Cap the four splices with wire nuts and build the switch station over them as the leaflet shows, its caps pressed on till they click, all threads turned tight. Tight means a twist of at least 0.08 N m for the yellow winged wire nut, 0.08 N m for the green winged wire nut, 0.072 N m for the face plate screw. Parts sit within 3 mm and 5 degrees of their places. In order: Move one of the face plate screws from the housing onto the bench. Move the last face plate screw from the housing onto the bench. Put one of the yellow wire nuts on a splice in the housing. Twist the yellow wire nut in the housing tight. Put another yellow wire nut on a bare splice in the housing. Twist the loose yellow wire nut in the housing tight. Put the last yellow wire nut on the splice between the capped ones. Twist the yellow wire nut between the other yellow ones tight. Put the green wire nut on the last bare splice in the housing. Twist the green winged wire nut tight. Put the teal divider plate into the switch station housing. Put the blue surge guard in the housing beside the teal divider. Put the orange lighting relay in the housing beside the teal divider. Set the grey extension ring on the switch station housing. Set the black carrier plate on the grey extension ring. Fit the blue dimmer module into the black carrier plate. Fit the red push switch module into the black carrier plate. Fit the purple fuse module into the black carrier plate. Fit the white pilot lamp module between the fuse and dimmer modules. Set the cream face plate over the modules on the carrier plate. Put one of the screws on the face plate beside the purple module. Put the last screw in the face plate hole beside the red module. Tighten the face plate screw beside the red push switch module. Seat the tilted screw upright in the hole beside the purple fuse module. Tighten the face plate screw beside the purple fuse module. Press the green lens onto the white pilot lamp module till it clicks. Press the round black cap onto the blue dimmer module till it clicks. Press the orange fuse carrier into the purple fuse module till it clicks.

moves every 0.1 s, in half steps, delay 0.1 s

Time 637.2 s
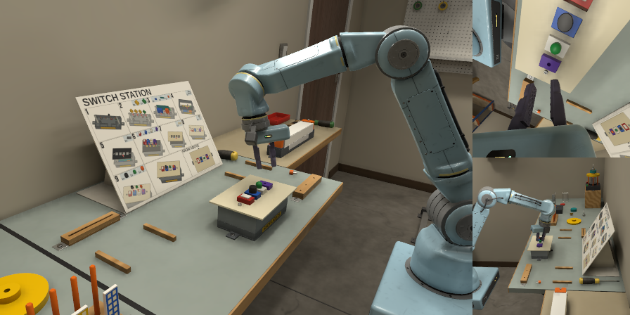C520 R523584459526596488404524483025e584510441

R544516587474444477500
R545518589470446479500
R546520585466446481500
R544522587464448480500
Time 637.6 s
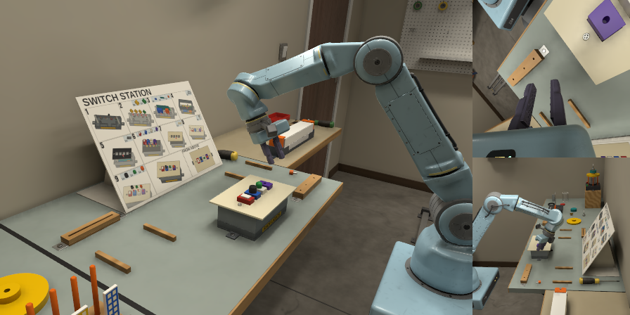C520 R533588478546587482425528441025e579516455

R542524585464452480500
R542528587462454482500
R542530583459456484500
R542534583459460486500
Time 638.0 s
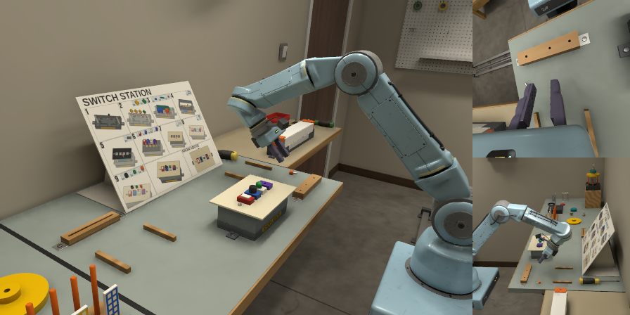C520 R542593496564574478453515413025e574525468

R537540576463468486500
R527544557475478491500
R517542536486488497500
R509524515
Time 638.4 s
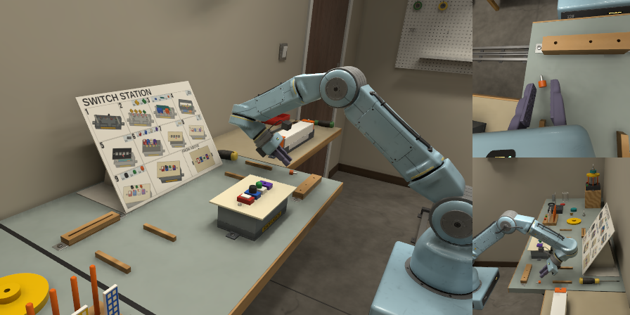C520 R548602509573564476470499405025e571535478

R504508504500498500500
hold
R498500500
hold
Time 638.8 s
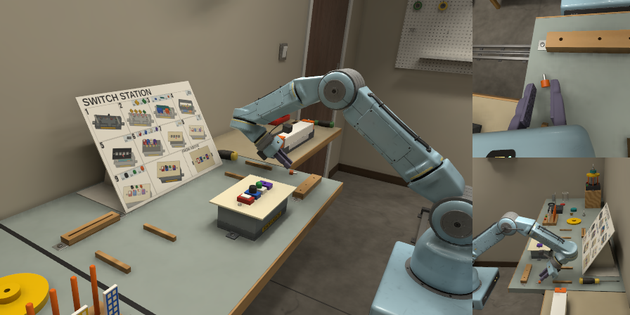C520 R548603510573564477471499404025e571535478

R500500500
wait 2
R504512500
R506526501
R508532501498500500500e504508517
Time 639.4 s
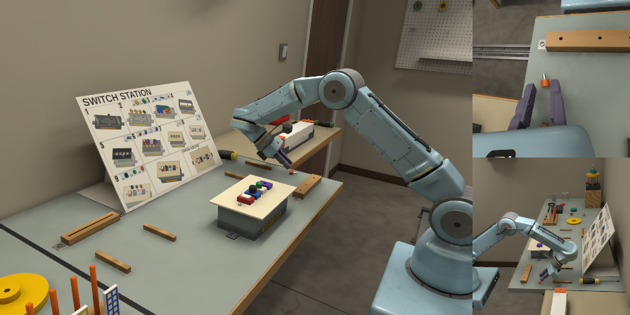C520 R549605510573564477471499404025e571536479

R508528501498500502500
R508516505
R504504504500500500475
hold
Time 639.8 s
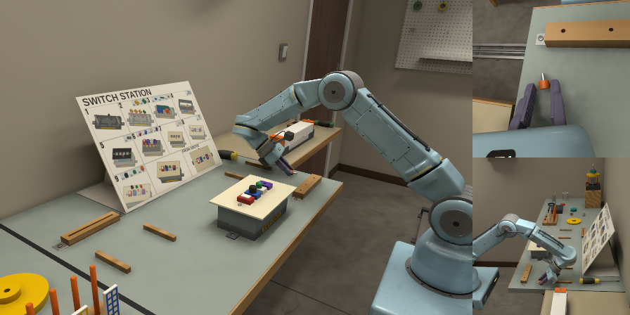C520 R550610510572565476470498404024e572536481

hold
hold
hold
hold
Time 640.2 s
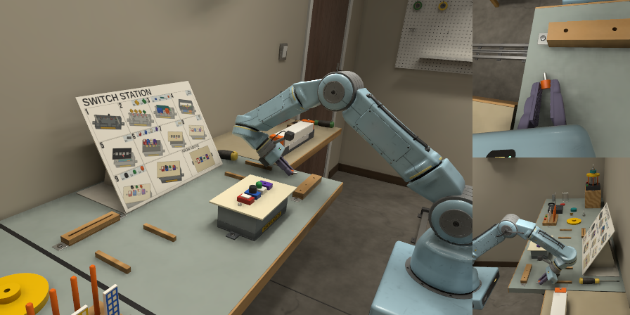C520 R551610511573564477471499404015e572537482

hold
R500494498
R498482496498500502500
R495464487495498506500
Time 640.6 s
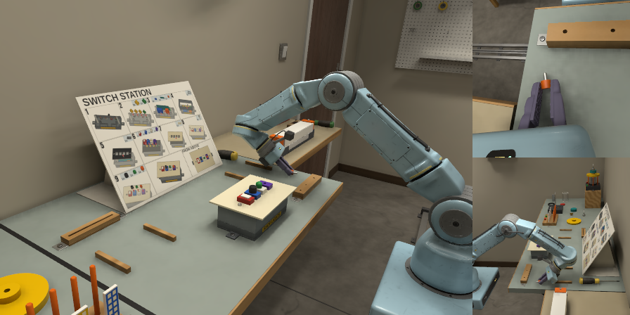C520 R550608510572565476471498404014e572536481

R489452473489496513500
R479448448473490529500
R473450427459482546500
R468458418456476558500
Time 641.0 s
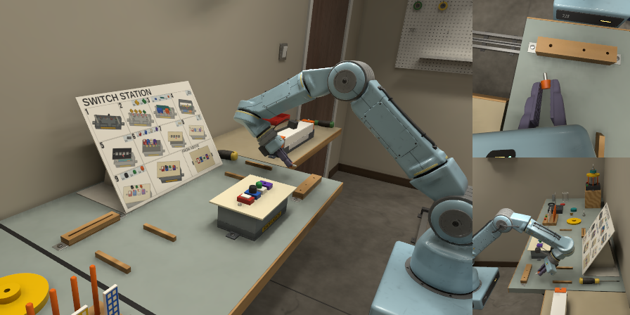C520 R546598500560573469481475405014e580526477

R466464416457474564500
R466470418461472567500
R466474418467470569500
R464476418473470572500
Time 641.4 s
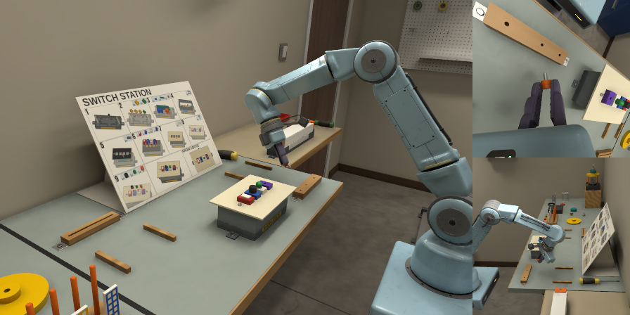C520 R539591482530584455521449417014e592515473

R464476420477470572500
R463480422485468573500
R464482420491468575500
R464482418496468578500
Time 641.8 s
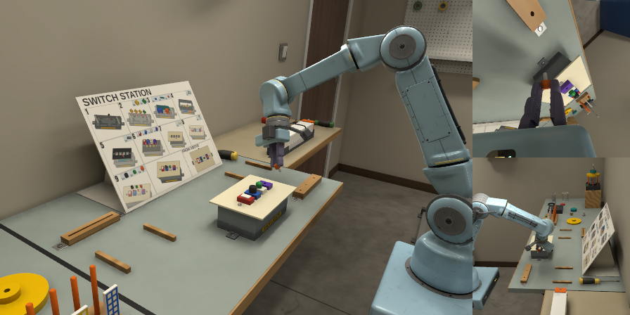C520 R531586464495585447565462434014e604507467

R466486420501472574500
R471494431502478559500
R475502445504486543500
R485504470504492524500
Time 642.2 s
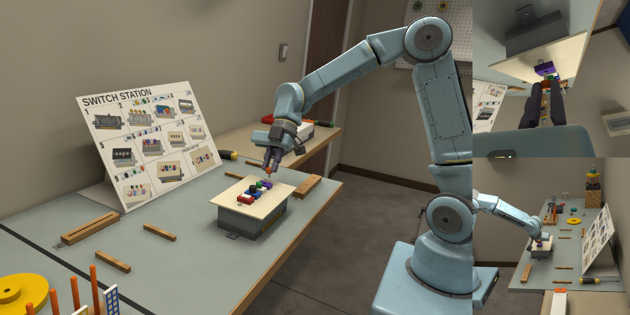C520 R525584450468577445584497446014e610503462

R497502492501498508500
hold
hold
hold
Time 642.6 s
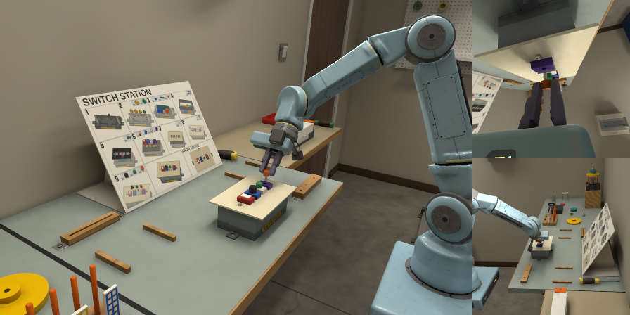C520 R525584449466576445585500447014e611503462

R498506500500500502500
R496512500500500504500
R496514500
R498512498
hold
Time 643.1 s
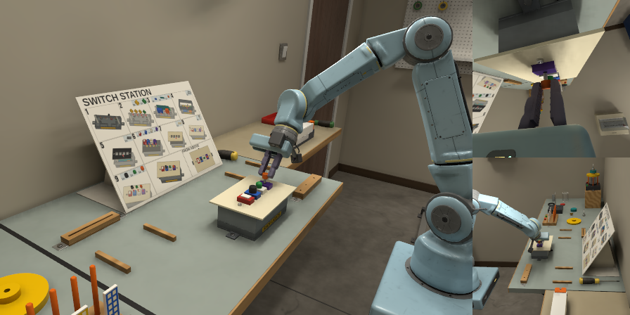C520 R524587448464576445585501447014e610504463

hold
R500502500
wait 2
R500512500
R498520498
R498522498
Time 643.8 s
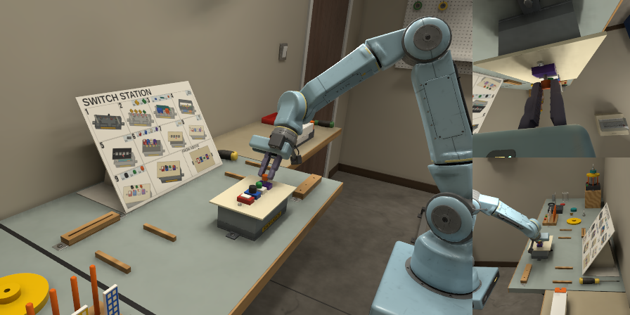C520 R524588448464576445585502447014e609504464

R496518498
R496522496
R496524496
hold
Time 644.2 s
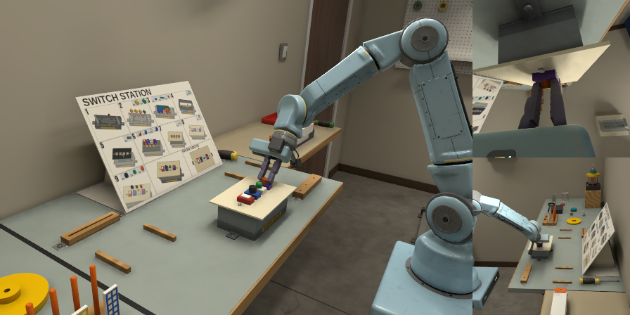C520 R524590448464575445585502447014e609505465

hold
hold
R496510496
R498504498
R498502498
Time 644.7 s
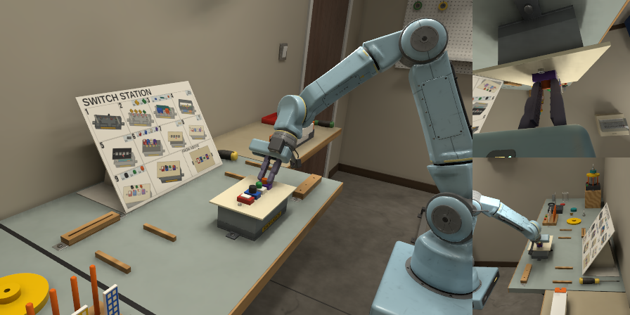C520 R524589448464575445585501447014e609505465

R500498500
hold
hold
hold
hold
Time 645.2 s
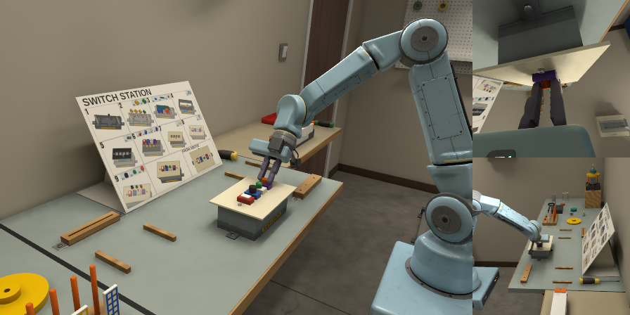C520 R524589448465576445585501447014e609505465

R498500500500500500510
R498500500500500500507
hold
hold
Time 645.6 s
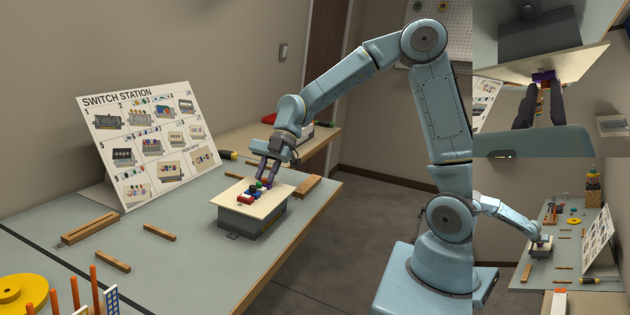C520 R524589448465576445585501447021e609505465

R500500500
R502490502
R504478504
R505470507
R505466507
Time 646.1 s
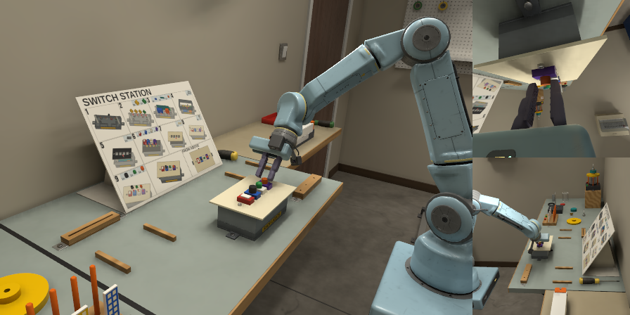C520 R524586449465576445585501447021e611503463

R504460502
R502452500500500500533
R500438500
R500428500500500500540
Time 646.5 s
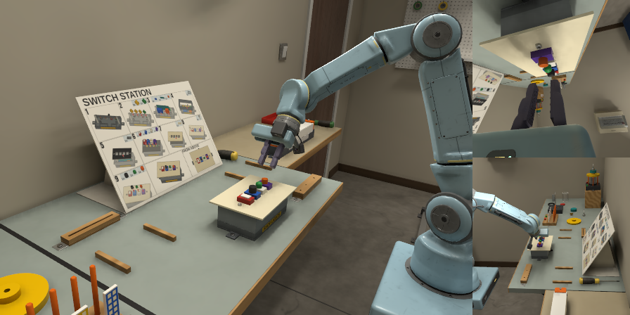C520 R525577450465576445585501447028e615501458

R500440500500500500538
R500462500
R498484500
R498494500
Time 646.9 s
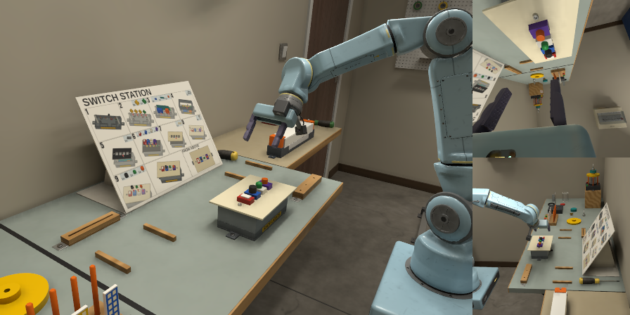C520 R525565450464576446585502447072e617499454

R500500500
hold
hold
hold
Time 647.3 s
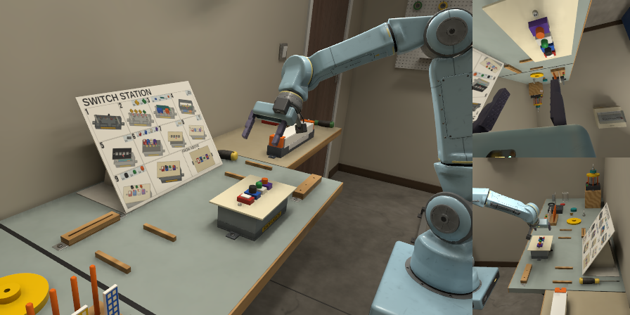C520 R525565449465576445585501447072e617499454

hold
hold
hold
hold
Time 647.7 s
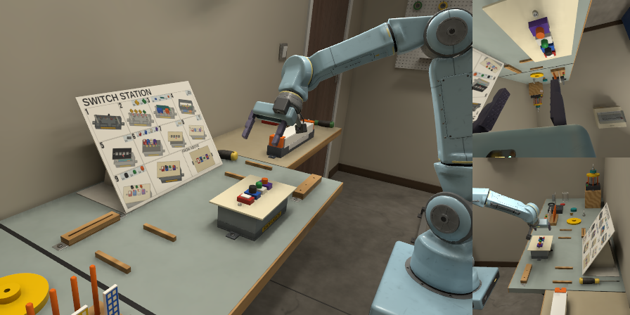C520 R525565450465576445585501447072e617499454

hold
hold
hold
hold
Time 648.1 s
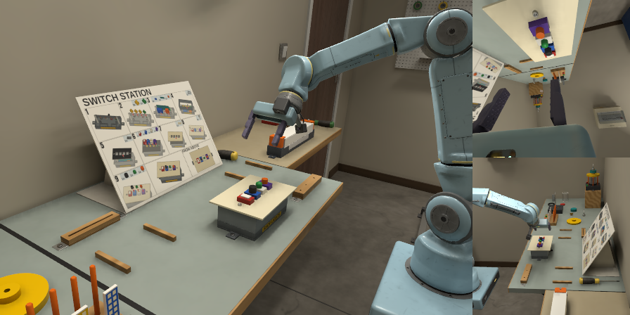C520 R525565450465576445585501447072e617499454

done
